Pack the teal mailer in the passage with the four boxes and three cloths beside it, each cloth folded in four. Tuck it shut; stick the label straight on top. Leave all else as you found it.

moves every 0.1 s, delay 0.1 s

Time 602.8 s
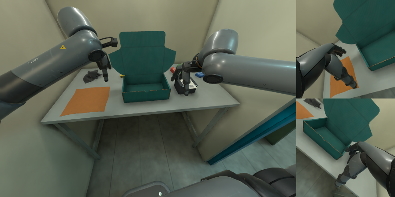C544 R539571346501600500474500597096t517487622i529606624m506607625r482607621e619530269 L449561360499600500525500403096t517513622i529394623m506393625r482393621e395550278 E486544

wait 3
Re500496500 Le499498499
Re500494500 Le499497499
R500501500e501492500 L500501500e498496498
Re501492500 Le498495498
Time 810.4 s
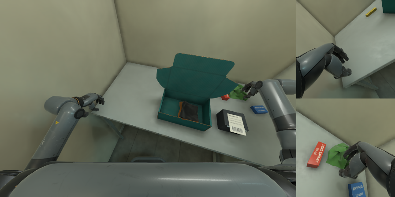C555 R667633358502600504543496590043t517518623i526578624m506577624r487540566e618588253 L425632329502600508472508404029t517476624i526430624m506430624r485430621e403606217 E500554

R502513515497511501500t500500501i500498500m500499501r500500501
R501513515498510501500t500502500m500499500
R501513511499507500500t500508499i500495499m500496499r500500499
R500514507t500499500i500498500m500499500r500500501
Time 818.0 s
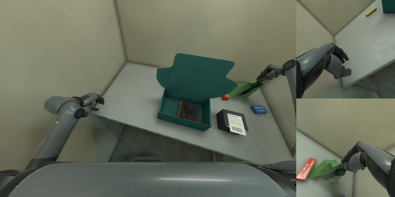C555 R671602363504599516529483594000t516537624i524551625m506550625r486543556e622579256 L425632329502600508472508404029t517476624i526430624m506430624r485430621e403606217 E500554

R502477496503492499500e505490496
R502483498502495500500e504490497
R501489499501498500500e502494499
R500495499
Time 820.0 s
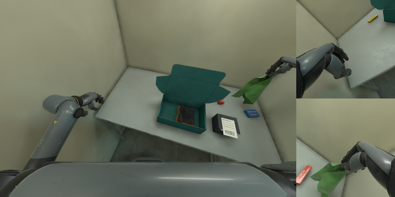C555 R672591362504598520519479596000t516537624i524551625m506550625r486543556e624575254 L425630329502600508472508404029t517476624i526430624m506430624r485430621e402607217 E500554

R500481500e500481500 L500481500e501480500
R500479500e500479500 L500479500e500479500
R499478500e500479500 L500478500e500479500
R499478500e500479500 L500478500e500479500
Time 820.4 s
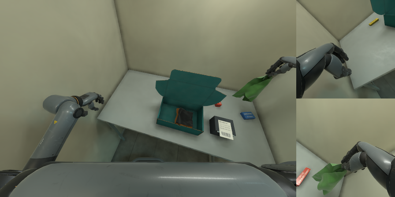C555 R672591362504598520519480596000t516537624i524551625m506550625r486543556e624575254 L425630329502600508472508404029t517476624i526430624m506430624r485430621e402607218 E500554

R500480500e500479500 L500480500e500479500
R500480500e500479500 L500480500e500479500
R500479500e500479500 L500479500e500479500
R500479500e500480500 L500480500e501479499
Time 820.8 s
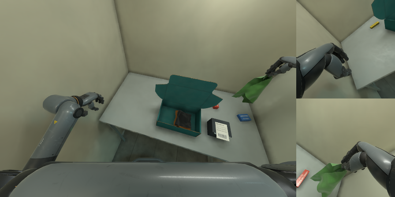C555 R672591362504598520519480596000t516537624i524551625m506550625r486543556e624575254 L425630329502600508472508404029t517476624i526430624m506430624r485430621e402607218 E500554

R500479500e500479500 L500480500e500479499
R500479500e500479499 L499479500e500479500
R500479499e500479499 L499479500e500479500
R500478499e500479500 L500478500e500479500
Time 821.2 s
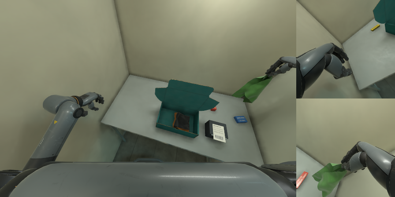C555 R672591362504598520519480596000t516537624i524551625m506550625r486543556e624575254 L425630329502600508472509404029t517476624i526430624m506430624r485430621e402607218 E500554

R500479500e500479500 L500479499e500479499
R500483500e500481500 L500483500e501480498
R500489500e499485499 L500489500e502483498
R500494500 L500494500
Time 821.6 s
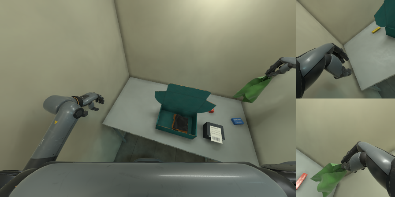C555 R672592362504598520519479596000t516537624i524551625m506550625r486543556e624575254 L425631330502600508472509404029t517476624i526430624m506430624r485430621e402607217 E500554

hold
L500500500
hold
hold
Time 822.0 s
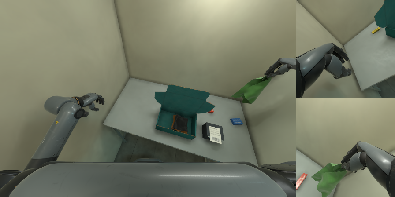C555 R672593362504598520519480596000t516537624i524551625m506550625r486543556e624575254 L425632329502600508472508404029t517476624i526430624m506430624r485430621e403606217 E500554

hold
hold
hold
hold
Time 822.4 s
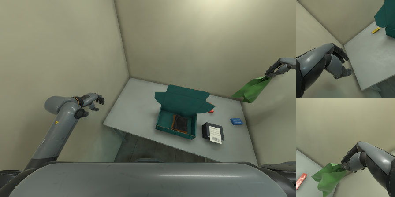C555 R672593362504598520519479596000t516537624i524551625m506550625r486543556e624575254 L425631329502600508472509404029t517476624i526430624m506430624r485430621e403606217 E500554

hold
hold
hold
hold
hold
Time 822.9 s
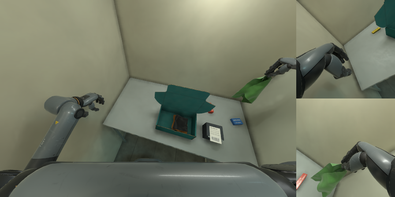C555 R672593362504598520519480596000t516537624i524551625m506550625r486543556e624575254 L425631329502600508472509404029t517476624i526430624m506430624r485430621e403606217 E500554

hold
hold
hold
hold
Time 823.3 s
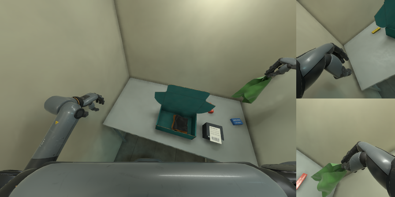C555 R672593362504598520519480596000t516537624i524551625m506550625r486543556e624575254 L425631329502600508472509404029t517476624i526430624m506430624r485430621e403606217 E500554

hold
hold
hold
hold
R494500487500495500500
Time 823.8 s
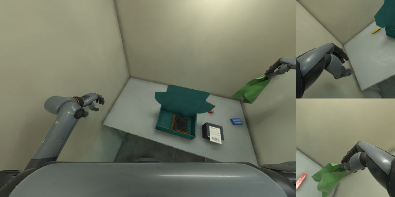C555 R672593362504598520519480596000t516537624i524551625m506550625r486543556e624575254 L425631329502600508472509404029t517476624i526430624m506430624r485430621e403606217 E500554

R488500475499490500500
R485499468499489500500
R485499467499488500500
R485500469499488500500
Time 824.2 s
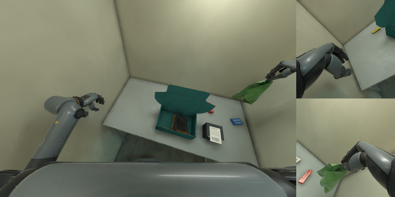C555 R667593353502598520509480598000t516537624i524551625m506550625r486543556e624577246 L425631329502600508472508404029t517476624i526430624m506430624r485430621e403606217 E500554

R485500471498488500500
R485500471498488500500
R485500470498488501500
R486500469498488501500
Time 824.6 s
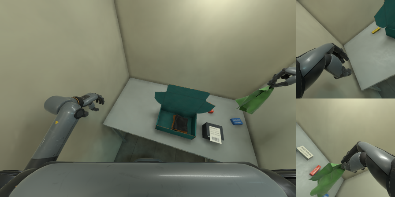C555 R661593340500598518492482598000t516537624i524551625m506550625r486543556e624580235 L425631329502600508472508404029t517476624i526430624m506430624r485430621e403606217 E500554

R486499469499488500500
R485499469499488500500
R484500470498488501500
R484501472498488501500
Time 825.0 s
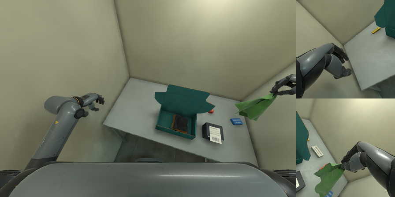C555 R655593327497599517475483595000t516538624i524551625m506550625r486543556e622583227 L425631329502600508472508404029t517476624i526430624m506430624r485430621e403606217 E500554

R484500474498488500500
R482500478498488500500
R480500482498488501500
R477500487499489501500
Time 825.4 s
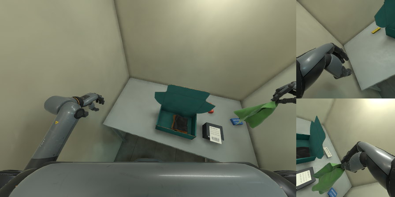C555 R648593316495599514459485590000t516538624i524551625m506550625r486543556e619585221 L425631329502600508472508404029t517476624i526430624m506430624r485430621e403606217 E500554

R474499492499491500500
R472500498499493500500
R471500503499493500500e499500496
R469500505499493500500
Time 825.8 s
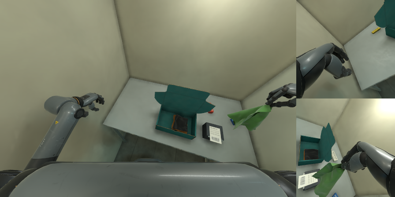C555 R637593312494599512447487584000t516538624i524551625m506550625r486543556e617587218 L425631329502600508472508404029t517476624i526430624m506430624r485430621e403606217 E500554

R469500506499493500500
R468500507500493500500
R468500508500493500500
R468500508499493500500
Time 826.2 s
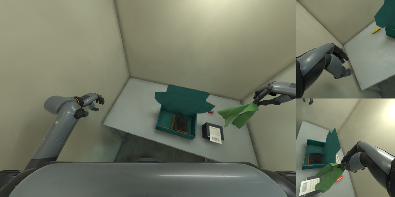C555 R624593314493599510438488578000t516538624i524551625m506550625r486543556e617587218 L425631329502600508472508404029t517476624i526430624m506430624r485430621e403606217 E500554

R469499508499493500500
R469499507500493500500
R468499507500493500500
R469500507500493500500
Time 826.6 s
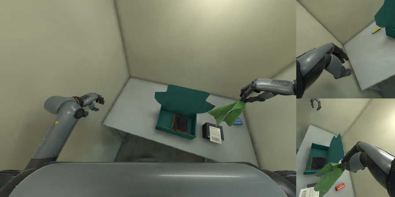C555 R610593318493599508430489571000t516538624i524551625m506550625r486543556e618587221 L425631329502600508472508404029t517476624i526430624m506430624r485430621e403606217 E500554

R469500508500493500500
R468500508500493500500
R468500508500493500500
R468500508500493500500
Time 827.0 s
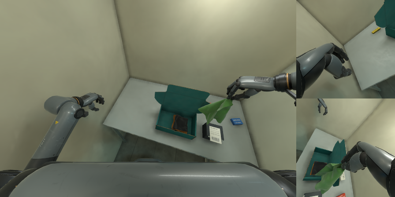C555 R596593321492599507423490563000t516538624i524551625m506550625r486543556e619587225 L425631329502600508472509404029t517476624i526430624m506430624r485430621e403606217 E500554

R468500507499493500500
R469499507499493500500e506492514
R471499507500494500500
R481500504500496500500
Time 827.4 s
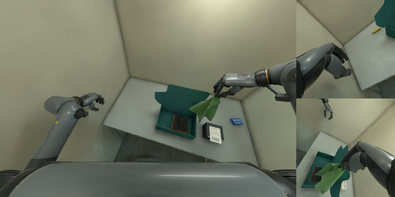C555 R582593324492600505417491555000t516538624i524551625m506550625r486543556e621584231 L425631329502600508472509404029t517476624i526430624m506430624r485430621e403606217 E500554

hold
hold
hold
hold
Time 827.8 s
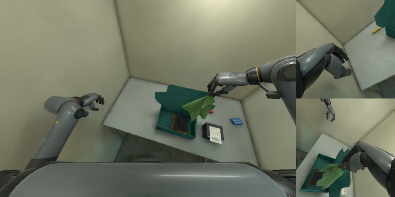C555 R578593325492600504415491552000t516538624i524551625m506550625r486543556e622583233 L425632329502600508472508404029t517476624i526430624m506430624r485430621e403606217 E500554

hold
hold
R486500504500497500500
R474500507500495500500
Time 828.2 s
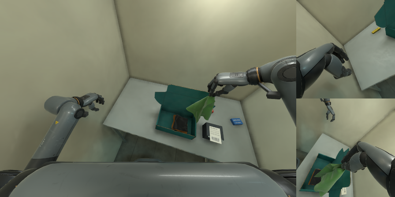C555 R578593325492600504415491552000t516538624i524551625m506550625r486543556e622583233 L425632329502600508472509404029t517476624i526430624m506430624r485430621e403606217 E500554

R468500509501497500500
R468500510502501501500
R469500509502503502500
R469499508502504503500
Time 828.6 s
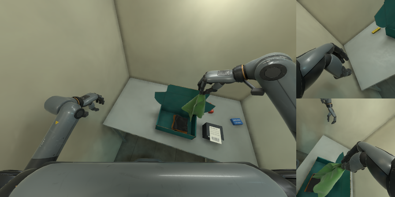C555 R565593328492600505413490549000t516538624i524551625m506550625r486543556e623582240 L425632329502600508472508404029t517476624i526430624m506430624r485430621e403606217 E500554

R470499508502503503500
R470500508502503503500
R470500509502503502500
R469500510502503502500
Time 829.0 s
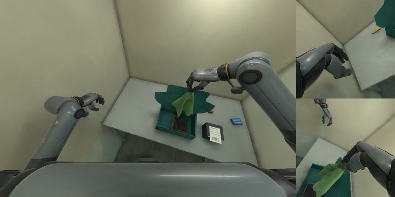C555 R552593332488599508416486553000t516538624i524551625m506550625r486543556e622582247 L425631329502600508472509404029t517476624i526430624m506430624r485430621e403606217 E500554

R469500510502503503500
R469500509502503503500
R470500508502504502500
R470500509502503502500
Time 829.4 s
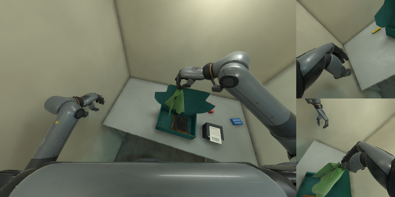C555 R539593336486598510419482556000t516538624i524551625m506550625r486543556e620582255 L425632329502600508472508404029t517476624i526430624m506430624r485430621e403606217 E500554

R469500509502503503500
R469500509502503503500
R470500509502503502500
R471500509502503502500
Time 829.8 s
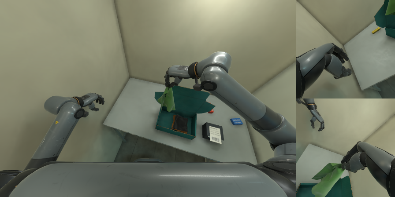C555 R525593340483598513423478559000t516538624i524551625m506550625r486543556e615585265 L425631329502600508472508404029t517476624i526430624m506430624r485430621e403606217 E500554

R472500509502503503500
R474500510502503503500
R476500510502504502500
R478500511501504501500
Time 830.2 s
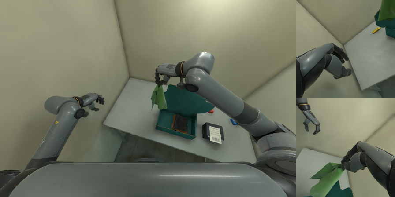C555 R513593344481597516426475562000t516538624i524551625m506550625r486543556e608589274 L425631329502600508472508404029t517476624i526430624m506430624r485430621e403606217 E500554

R480500511501503501500
R481500511502503501500
R483500511502504502500
R483500512501504502500
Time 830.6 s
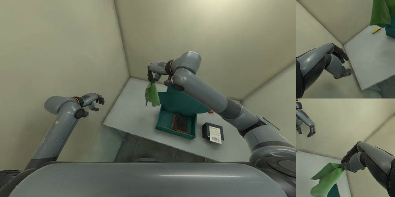C555 R504593349480596519430472566000t516538624i524551625m506550625r486543556e601592281 L425632329502600508472508404029t517476624i526430624m506430624r485430621e403606217 E500554

R484500512501504501500
R483500512502504501500
R483500512502504501500
R483500512502503501500
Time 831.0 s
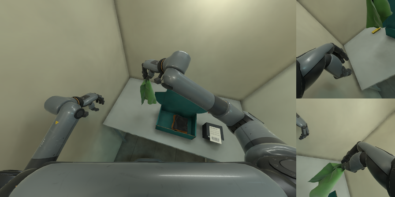C555 R497593354479595522435470569000t516538624i524551625m506550625r486543556e593593286 L425631329502600508472509404029t517476624i526430624m506430624r485430621e403606217 E500554

R484500512501503501500
R484500512501504501500
R484500512502504502500
R484500511502503502500
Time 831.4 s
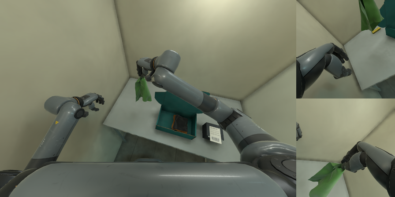C555 R490593360479595524439468572000t516538624i524551625m506550625r486543556e586594290 L425632329502600508472508404029t517476624i526430624m506430624r485430621e403606217 E500554

R490500506501502501500
hold
hold
hold
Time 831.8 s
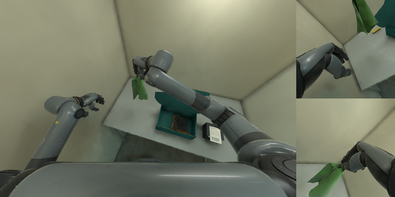C555 R485593363479594527442466574000t516538624i524551625m506550625r486543556e582595292 L425632329502600508472508404029t517476624i526430624m506430624r485430621e403606217 E500554

R501500500
hold
R500500501
R500500501
